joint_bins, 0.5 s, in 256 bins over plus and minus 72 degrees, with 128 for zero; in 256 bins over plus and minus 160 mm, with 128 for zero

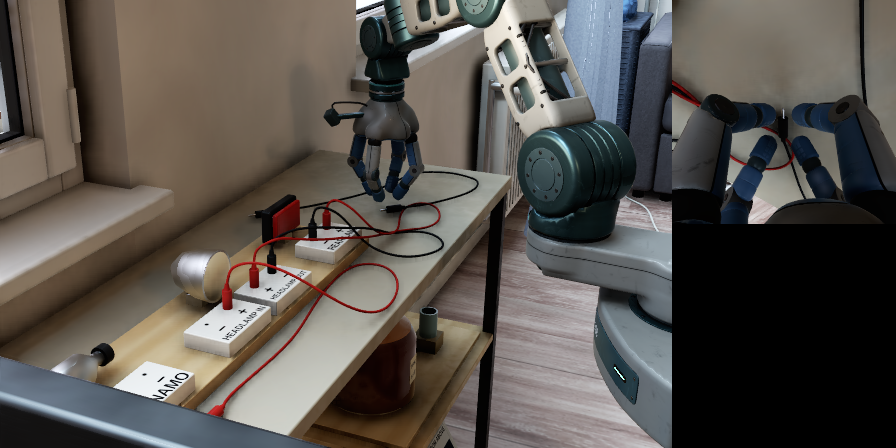R joints 28 31 31 87 1 62 57, 431 -450 47, -1 0 -100, -45 -89 0, 30, tips 0 -24 157, 24 0 158, 0 24 157, -24 0 158. Torso joints 436. Base. Camera 517 1042 576, 0 -93 -37, -100 0 0

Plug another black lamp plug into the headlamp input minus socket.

127 128 133 130 128 121 129 47 128 128 128 128 128 128 128 128 128 128 128 128 128 128 128 128
